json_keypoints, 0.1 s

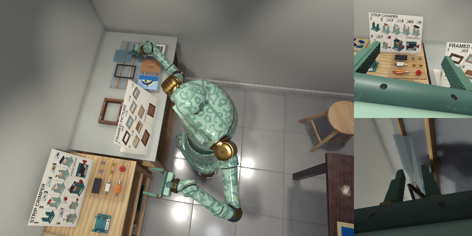R 107 -792 45, 59 -60 -54, -38 39 -84, 30. L 494 137 396, 67 -72 -19, -74 -65 -14, 110. Base. Camera 384 374 1659, -14 -31 -94, -81 59 -7
{"right": {"points": [36.5, -719.9, 110.2, 116.4, -801.6, 65.8, 97.4, -782.3, 24.0]}, "left": {"points": [413.6, 223.2, 418.4, 445.5, 94.4, 386.5, 542.1, 179.4, 405.0]}, "base": [0.0, 0.0, 0.000]}

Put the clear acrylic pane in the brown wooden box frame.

{"right": {"points": [41.0, -724.0, 106.9, 120.9, -805.7, 62.4, 101.8, -786.4, 20.7]}, "left": {"points": [413.5, 223.1, 418.4, 445.4, 94.3, 386.5, 542.1, 179.3, 405.0]}, "base": [0.0, -0.3, 0.001]}
